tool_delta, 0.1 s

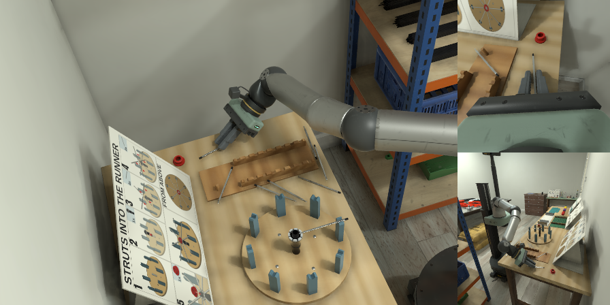R -164 1294 1039, -69 60 -40, -50 0 87, 11. Base. Camera 1313, -9 79 61, 99 11 0

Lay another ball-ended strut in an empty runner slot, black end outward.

R496500504500500500500 B500500500
